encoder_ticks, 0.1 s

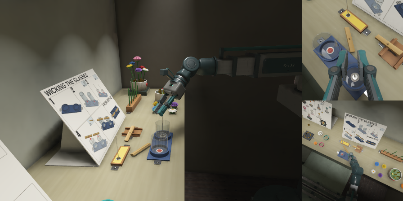R joints -12 90 67 47 35 -52 132, 728 246 130, 51 57 -65, 74 -67 0, 16. Torso joints 588. Base. Camera 631 950 408, 17 -93 -31, -99 -17 -4
1914,3072,67,47,2444,1457,3547,16,588,0,0,2048

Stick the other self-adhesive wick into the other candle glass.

1873,3086,90,70,2412,1469,3599,30,588,0,0,2048
